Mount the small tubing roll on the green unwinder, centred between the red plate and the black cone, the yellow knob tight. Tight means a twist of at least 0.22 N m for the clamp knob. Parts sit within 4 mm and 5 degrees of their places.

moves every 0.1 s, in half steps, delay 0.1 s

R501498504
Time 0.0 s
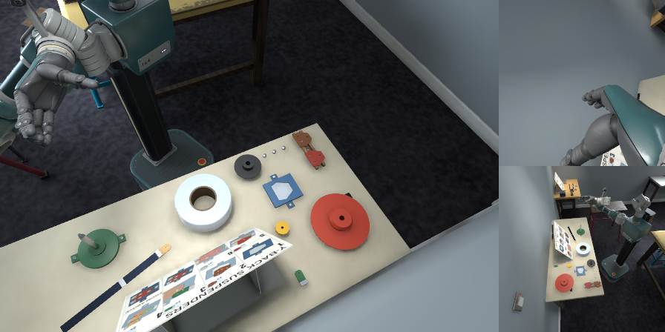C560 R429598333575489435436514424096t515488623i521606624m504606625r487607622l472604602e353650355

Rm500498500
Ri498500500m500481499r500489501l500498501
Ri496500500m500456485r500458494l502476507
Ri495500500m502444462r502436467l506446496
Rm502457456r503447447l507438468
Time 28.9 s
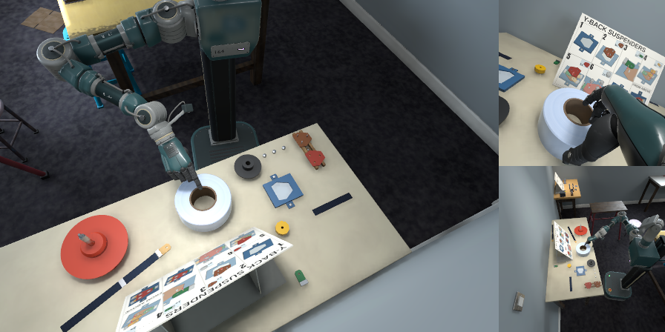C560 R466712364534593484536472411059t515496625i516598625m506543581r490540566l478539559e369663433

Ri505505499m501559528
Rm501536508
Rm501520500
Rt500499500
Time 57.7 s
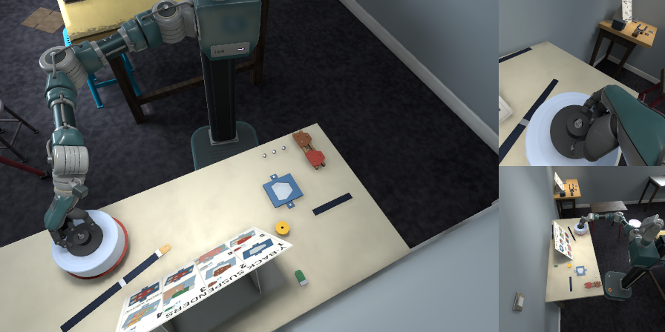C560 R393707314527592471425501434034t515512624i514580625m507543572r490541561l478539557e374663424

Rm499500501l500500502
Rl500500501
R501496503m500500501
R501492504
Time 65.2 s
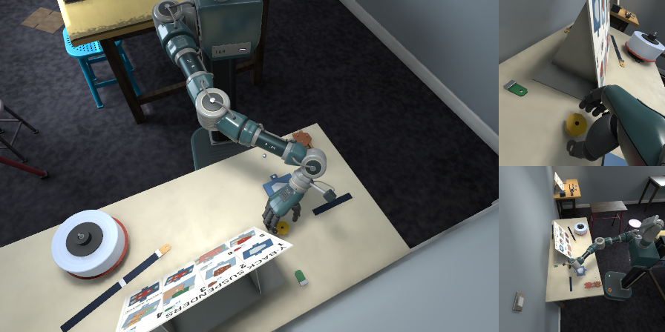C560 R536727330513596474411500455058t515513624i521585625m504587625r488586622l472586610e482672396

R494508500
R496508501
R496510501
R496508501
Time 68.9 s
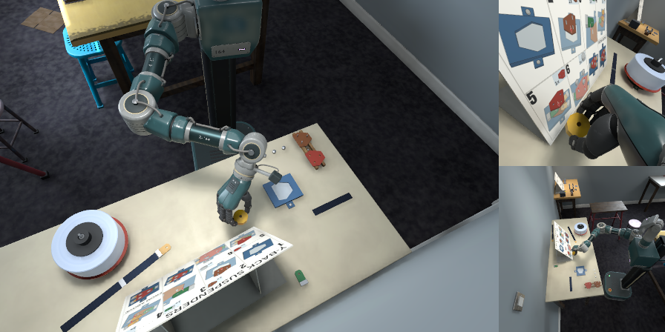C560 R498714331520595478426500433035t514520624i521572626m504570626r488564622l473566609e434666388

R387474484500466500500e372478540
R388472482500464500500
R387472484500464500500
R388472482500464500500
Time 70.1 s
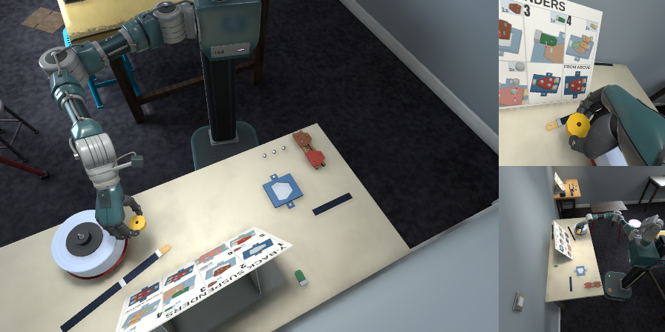C560 R429698320529596498493500400035t514520624i521572625m504570626r488564622l473566609e379658418

R387474484500470500500e495496507
R391472483500472500500e506494494
R402474485499476502500e515496480
R414482487499482502500e521498471
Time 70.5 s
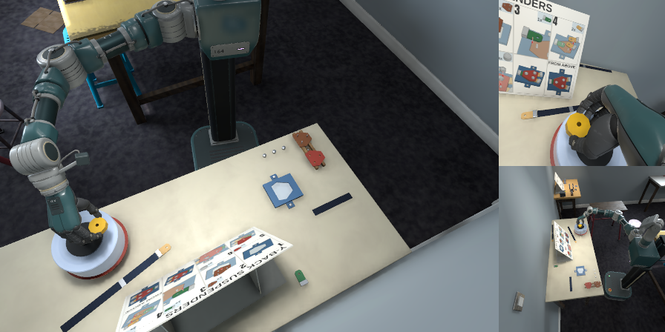C560 R406693316530595503513499401035t514520624i521572625m504570626r488564622l473566609e377657420

R437496493499488502500e518500479
R463506498
R485508501
hold
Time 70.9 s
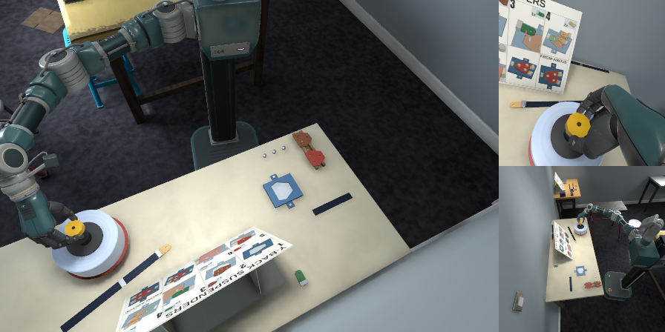C560 R394693314529596505520499402035t514520624i521572625m504570626r488564622l473566609e380657416

hold
hold
R501498504500498500500
R501500503
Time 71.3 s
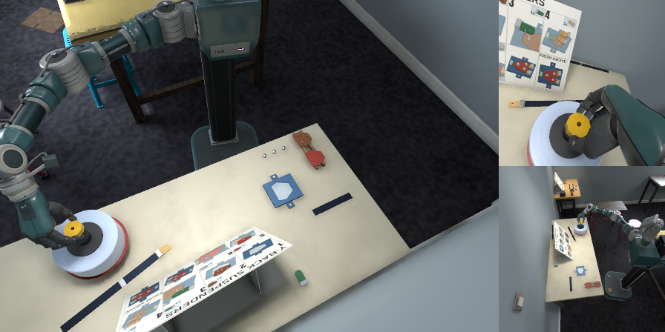C560 R394693314528596505520499402035t514520624i521572625m504570626r488564622l473566609e380657416

R503504499
R503508497
R503508497
R503508499
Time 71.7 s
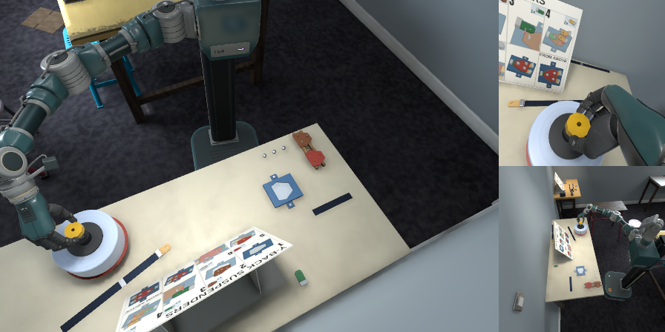C560 R394695313528596506521499402035t514520624i521572625m504570626r488564622l473566609e381658415

R503508499
R502508501
R503508503t503524494i498484496m501491497
R503508503
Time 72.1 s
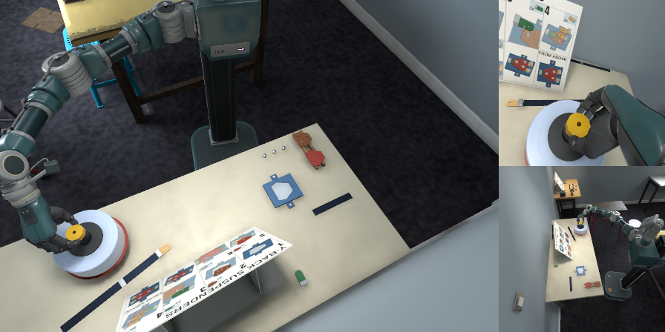C560 R394697313529596505521499402035t514520624i521572626m504570626r488564622l473566609e382658414

R503508503
R501510503
R503510503
R501508503
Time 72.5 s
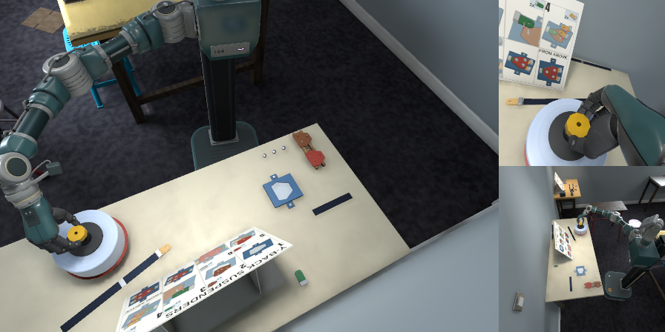C560 R394699313529596505521499402035t515520624i520571625m504569625r488564622l473566609e382660415

R501510503
R501498503
hold
hold
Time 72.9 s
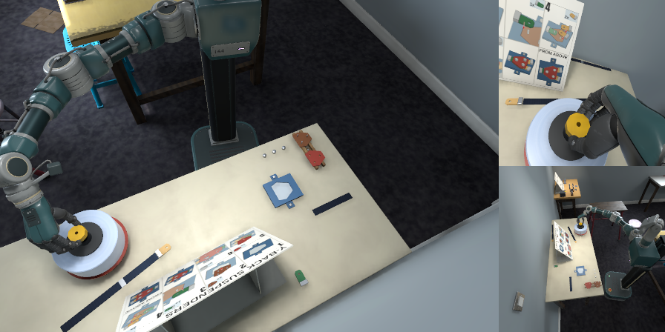C560 R394699313529596505521499402035t515520624i520571625m504569625r488564622l473566609e382660415

R503498503t501525494i500486497m500493498
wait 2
R501500503500506500500
R501500503500520500500
R501502504500534500500
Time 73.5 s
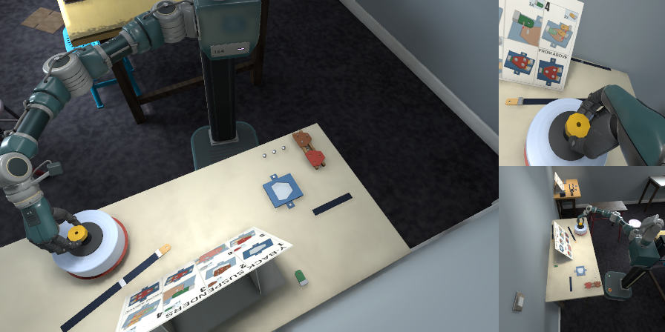C560 R394699313529596505519499402035t515519624i520571625m504569625r488564622l473566609e382660415

R501502504499540502500
R501502504499542502500
R501500504500542500500
R501500504500542500500
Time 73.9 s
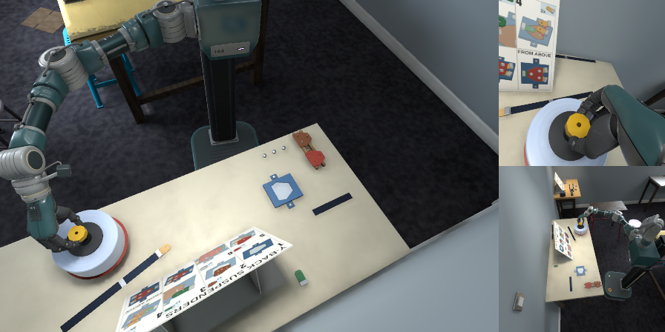C560 R394699313528596497494499400035t514519624i520571626m504569625r488564622l473566609e377659420

R501500504500542500500
R501502504500542500500
R501500504500542500500
R501500504500542500500
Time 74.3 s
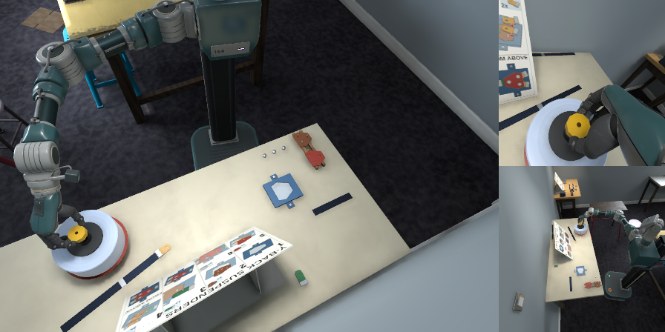C560 R394699313527596489466499406035t514520624i520571626m504569625r488564622l473566609e375658423

R501500504499542502500
R501500503499538502500
R501500503500524500500
hold
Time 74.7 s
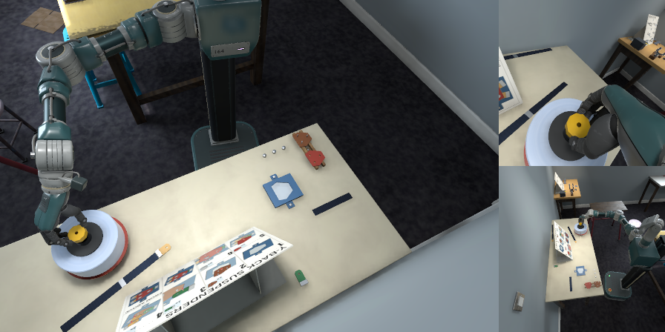C560 R394699313523596482441499419035t514519624i520570626m504569625r488564622l473566609e375658423

hold
R501498503
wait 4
R501498503
hold
Rt504525494m501492497
hold
Rt503516497i500491498m500495498
Rt500503500i500499500m499499500
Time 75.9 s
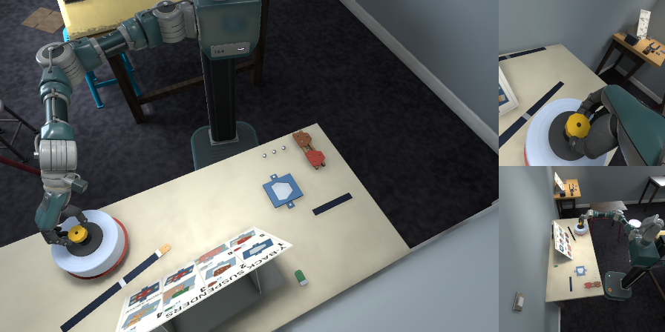C560 R394699313523596481438499421035t514519624i520571626m505569625r488564622l473566609e376658422

Rt499499500i500501500m499501500r500501500l500501500
Rt499499500i500502500m500502500r500502500l500502500
Rt500499500i500502500m500502500r500503500l500503500
Rt500498500i500503500m500503500r500503500l500503500
Rt500494500i500507500m500508500r500511500l500511500
Rt501489500i500511500m500513500r500516500l500516500
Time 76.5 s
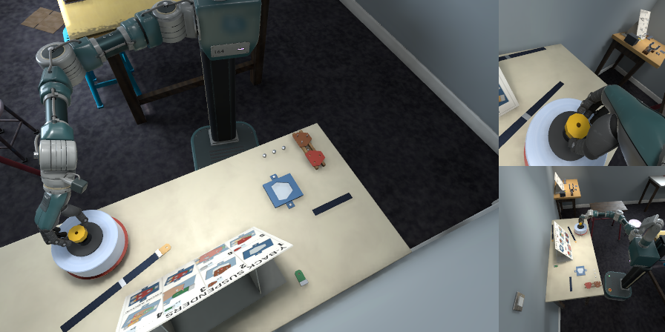C560 R394699313523596481438499422042t513516625i520574626m504573626r488568622l473569609e376658422

Rt501490500i500512500m500514500r500515501l500516500
Rr500513500
Rt501498500
hold
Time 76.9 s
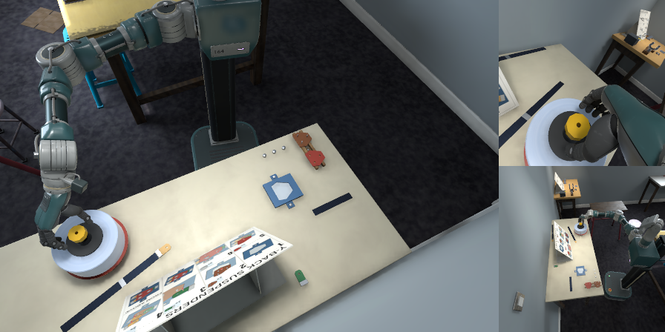C560 R394699313523596481438499422066t514506625i520587626m504587626r488586622l473587609e376658422

R510500495i501501500
R532502475502500501500
R560506462
R585506470
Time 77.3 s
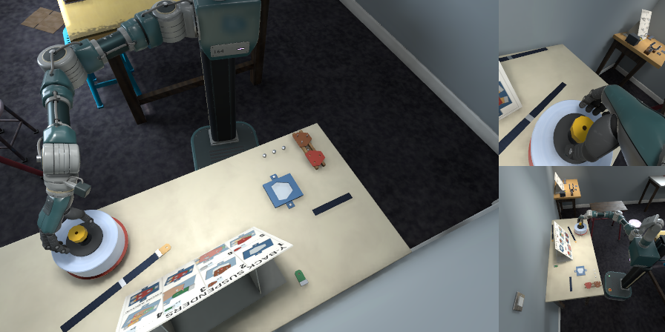C560 R397699310523596482438500421067t515506625i521588626m504588626r488588622l473587609e377658420

R576504495
R531498526
R478498550
R435498566l499499501
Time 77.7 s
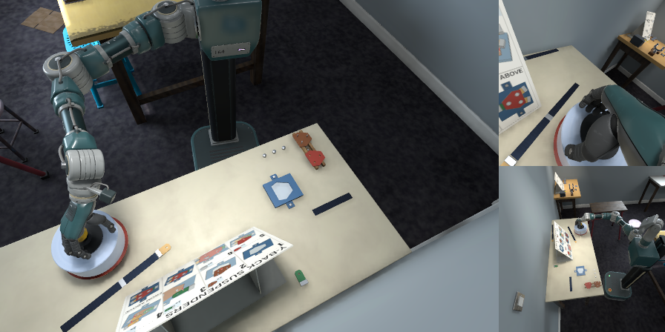C560 R409700309522596482439499421067t515506625i521588626m504588626r488588622l475591608e382659414

R418498571
R422496553r498494500l497497502
R447498524m499493499l499501500
R488498485i498494500r500499500
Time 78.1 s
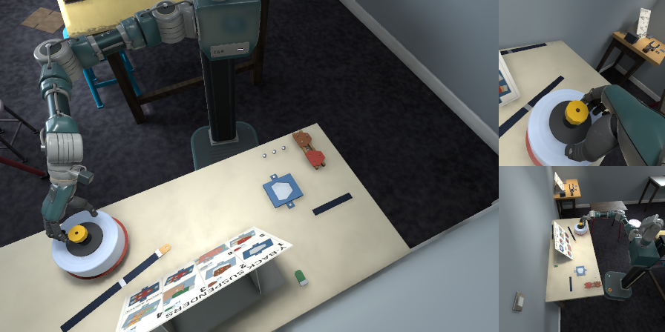C560 R393700320522596482438499421069t515506625i522591626m504589626r488588622l472589609e372659427

R529500455e529496453
R564500438i500499500
R579498443
R578498464
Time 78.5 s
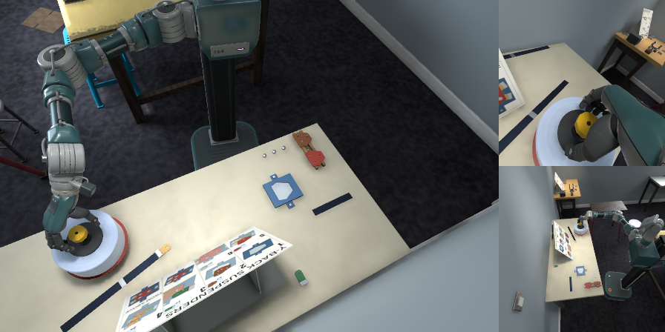C560 R400700311523596482438500421066t515506625i521587626m504587625r488588622l472590609e377658420

R552498491
R513498524
R473498548
R437498565
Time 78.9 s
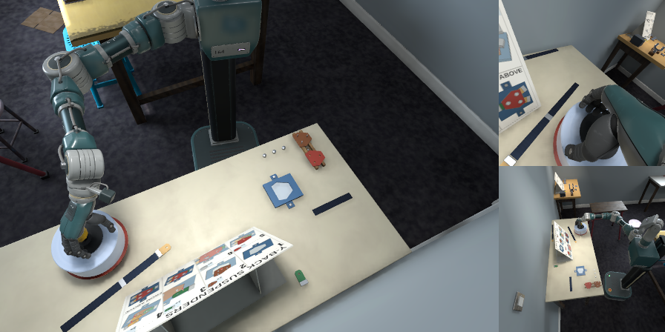C560 R408700309522596482439499421066t515506625i521587626m504587625r488588622l475593608e382659415

R419500569
R422498553r498494500l498496502
R447498524m499493500l499499500
R488498487i498495500m500498500
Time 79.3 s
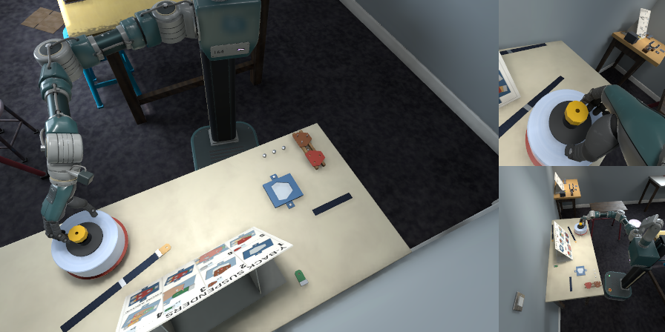C560 R393700320522596482438499421068t515506625i522590626m504588625r487588622l472589609e372658427

R528502457l500501500
R566502438e548500430
R582500442i500501500m500501500e551494433
R579496462e544498448
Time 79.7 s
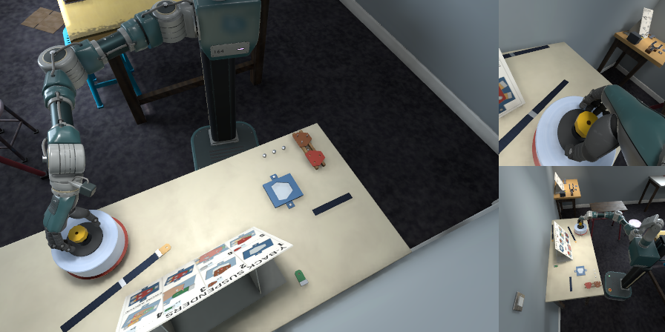C560 R400701311523596483438500421066t515506625i520587625m504587625r487588621l472590609e377659420

R551496493
R513498524
R473498548
R437500565
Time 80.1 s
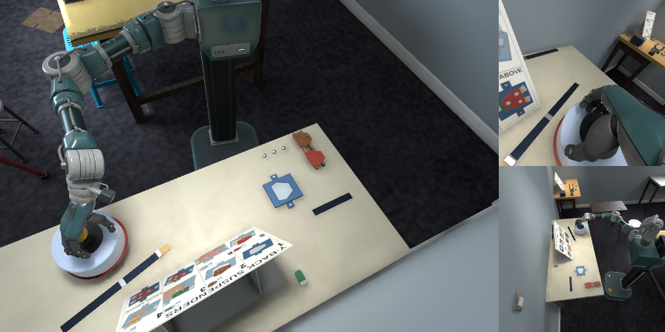C560 R408701309522596482439499421067t515506625i521588626m504588625r487588621l475593608e382658415

R419498569l497494502
R422498553
R447498524m499493500r500497500l499499500
R488498487i499495500l500501500
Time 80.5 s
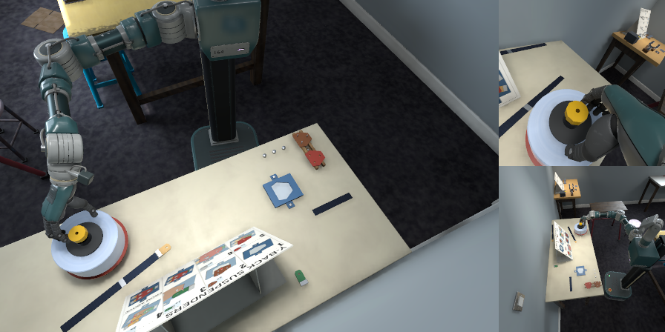C560 R393701320522596482438499421069t515506625i521590625m504589625r487588621l473589609e372658427

R528500457i500498500m500499500l500500501
R566502438l500501500e548500430
R582500442r500501500e551496433
R577498461
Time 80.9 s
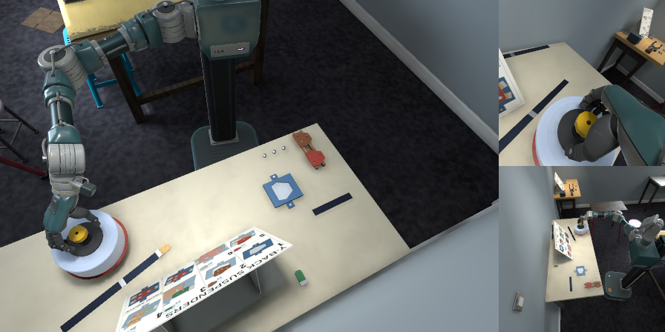C560 R400701311523596483438500421066t515506625i521587625m504587625r487588621l472590609e377659420

R552496491
R513496524l500499500
R474498550
R435500566
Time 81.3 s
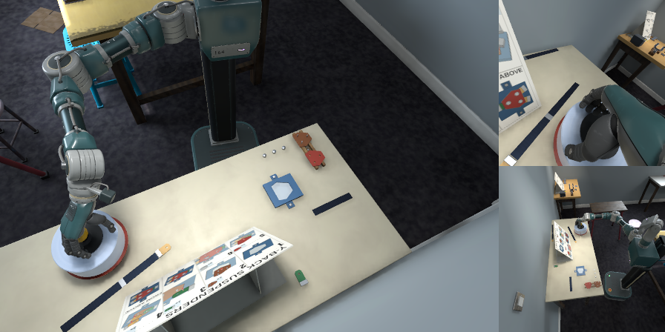C560 R409701309522596482439499421066t515506625i521587625m504587625r487589621l475593608e382658415

R419498569l497496502
R423498551r499493500l498496502
R447498524l500499501
R488498487r500499500
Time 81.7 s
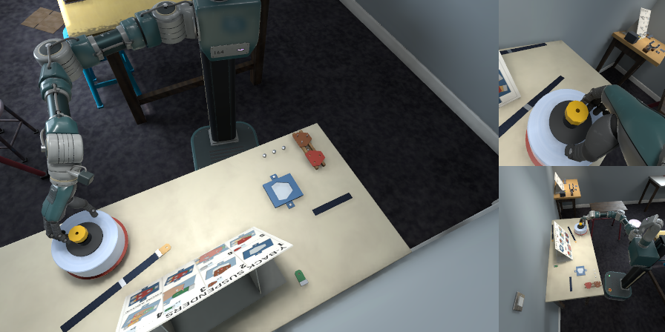C560 R393701320522596482438499421068t515506625i521590625m504588625r487588621l472590609e372658427

R516500467
R520502473
hold
hold
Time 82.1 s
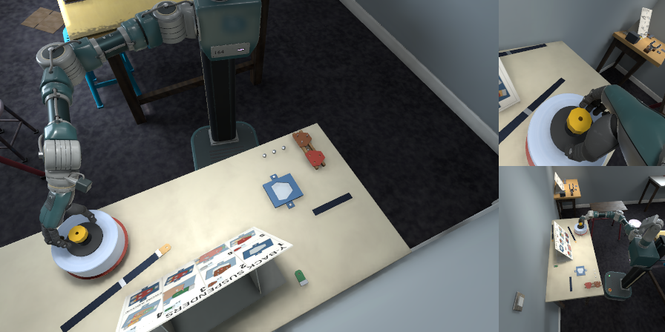C560 R395701315522596482438500421067t515506625i521587625m504588625r487588621l473588610e375659424

R498496506500500500500
hold
hold
hold
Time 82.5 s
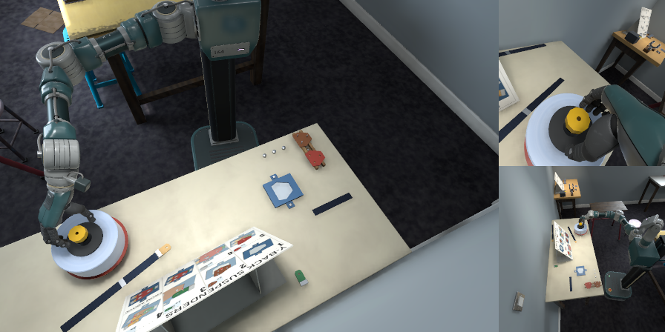C560 R394701315522596482438500421067t515506625i521587625m504588625r487588621l473588610e375659424

hold
R503498503
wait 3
R528498480
R555496458
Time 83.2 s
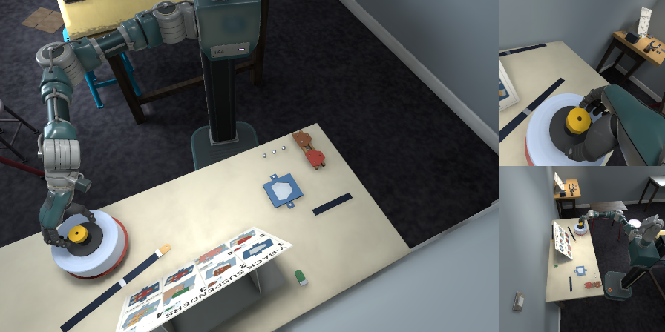C560 R395701315522596482438500421067t515506625i521587625m504588625r487588621l473588610e375659424

R582496454e545496444
R581494473498500499500
R544494509
R494498540
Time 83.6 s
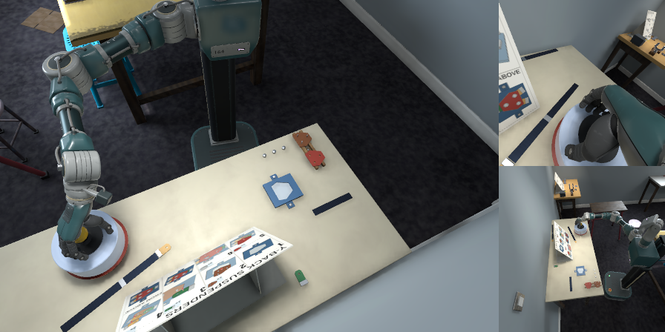C560 R410700307523596482438500421067t515506625i521587625m504588625r487588621l473588610e382658414

R444498563l499502499
R417502573l495500500
R414502563l495495502
R436502539r499492501l497500500
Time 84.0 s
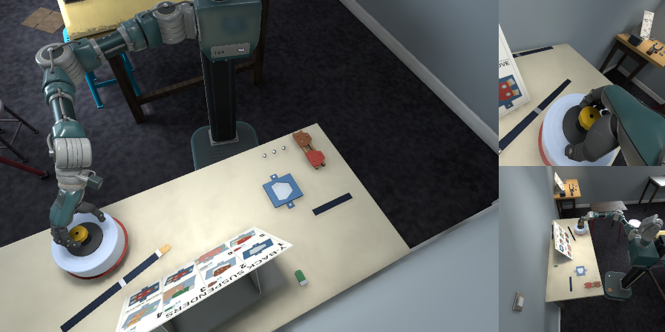C560 R399700317523596481439499420072t515506625i522591625m505595625r488591621l474589609e375658423

R477500498m499494500r500498500
R515500463i499495500m500499500l499503499
R557500441i500499500r500501500
R579500439e553500427
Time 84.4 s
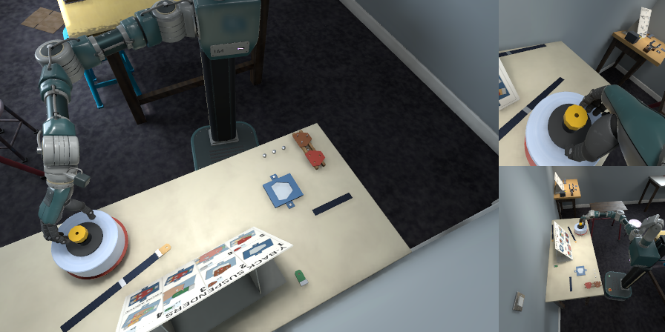C560 R395700316523596482438500421066t515506625i521587625m504587625r488587621l473587610e374659425

R579498456e545494444
R562496481
R524496515l500501500
R487498542l500501500
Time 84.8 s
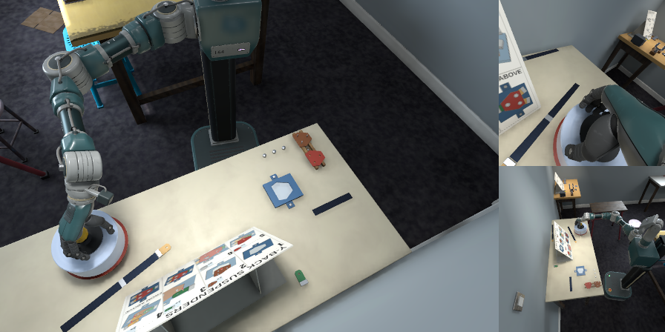C560 R410700308523596482438500421066t515506625i521587625m504587625r487588622l473588609e382658414

R445500561l499502499
R418502571
R417502562
R436500539r499493500l497500500
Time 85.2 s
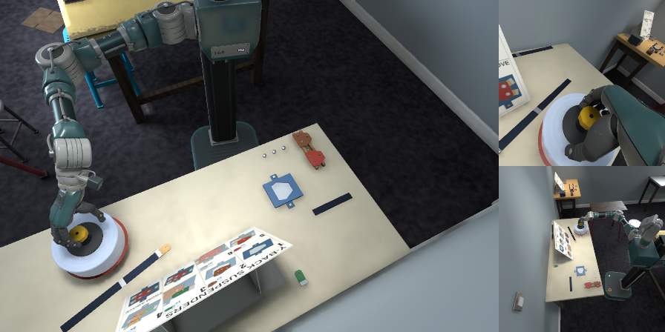C560 R399700317523595481439499420072t515506625i522591625m506595625r488591621l474589609e375658423

R477498500m499494500r500498500
R514500465i499495500m500499500
R557502439i500499500l499503499
R579500439m500501500r500501500
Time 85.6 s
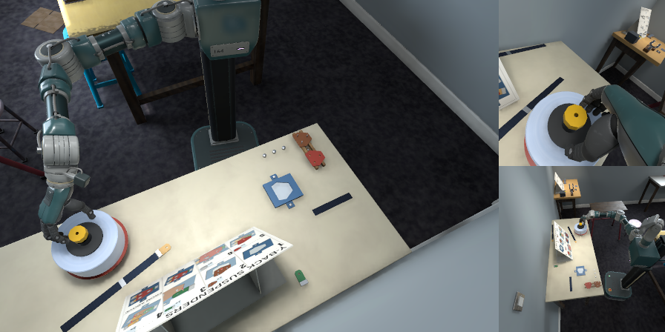C560 R395701316523596482438500421066t515506625i521587625m504587625r488588621l473587610e374658426

R581498456i500501500e545496444
R562496481
R525496513
R490498541l500503499
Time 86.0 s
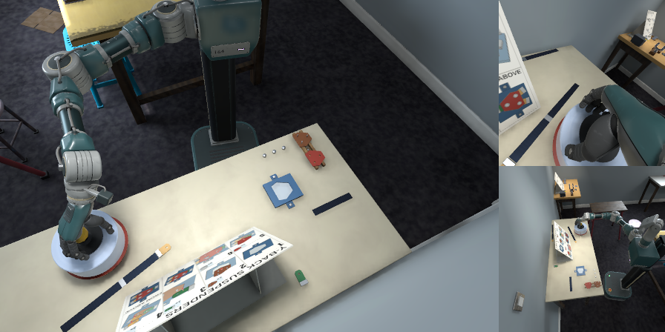C560 R409700307523596482438500421066t515506625i521587625m504588625r488588621l473589609e382658414

R447500562
R417502573l495501500
R414502563l495496502
R434500538r499492501l497498501
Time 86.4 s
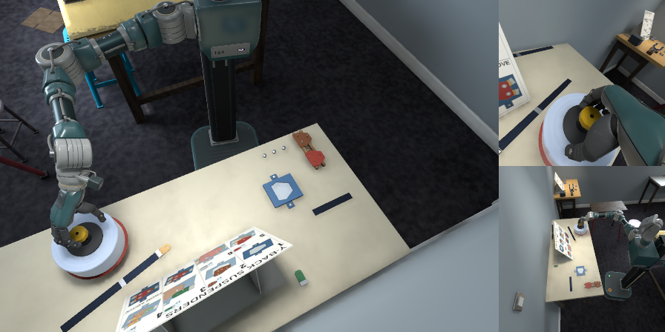C560 R399700317523595481439499420072t515506625i522592625m505595626r488592621l474592608e375658423

R477500500i499493501m499494500r500498500l499499500
R514500465i499494501m500499500
R557502441i500499500
R579500439
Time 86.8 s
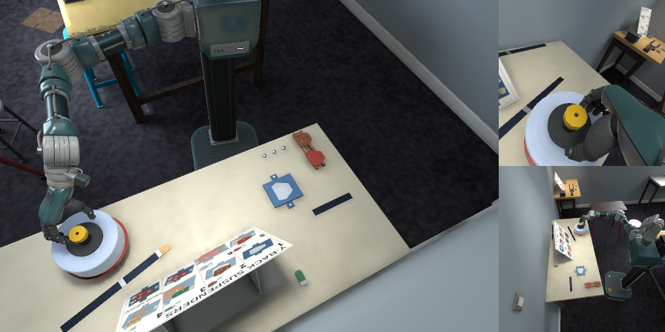C560 R395701316523596482438500421066t515506625i521586626m504587625r488588621l472590609e374658425

R581496456l500499500e546496442
R562496479
R524496515l501499501
R485500542l501499501
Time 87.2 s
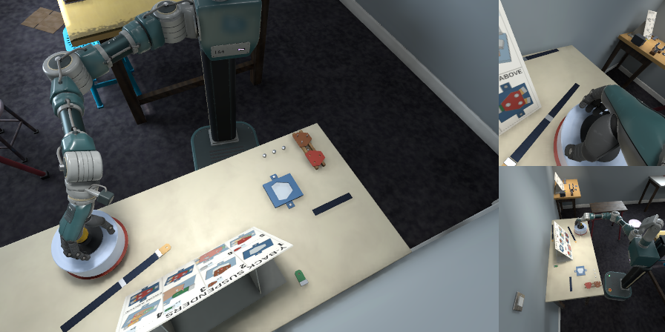C560 R410701307523596482438500421066t515506625i521587625m504588625r488588621l472589609e382658414

R445498561l500499501
R419500569l496496502
R419500561
R436500537r499493501
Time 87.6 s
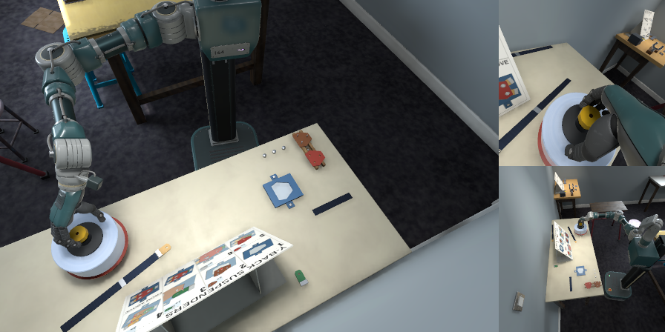C560 R398701317523596481439499421072t515506625i522591625m505595626r488591621l473590609e375658423

R477498500m499495500r500498500
R514500465i499495501m500499500
R557500441i500499500r500501500
R579500439e553502427
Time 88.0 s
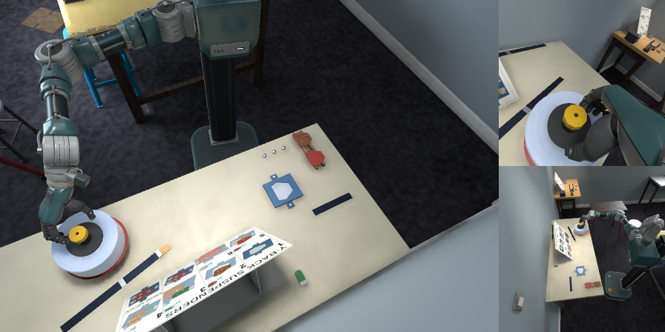C560 R395701316523596482438500421066t515506625i521587626m504587625r488587621l472590609e374658426

R581498456e546496442
R564496480
R524496515
R485498542
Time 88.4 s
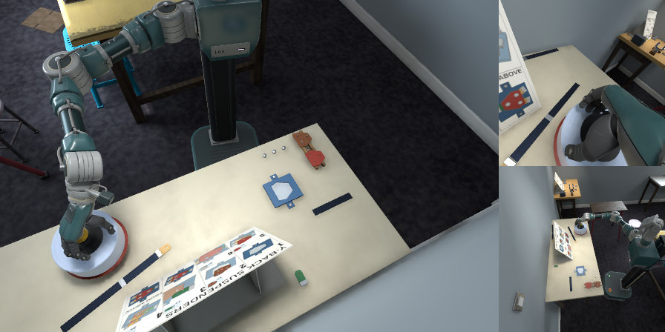C560 R410701307523596482438500421066t515506625i521587625m504588625r488588622l472590609e382658414

R445500561
R418502571l496497501
R410502564r498498500
R422504542r496490500l495496502
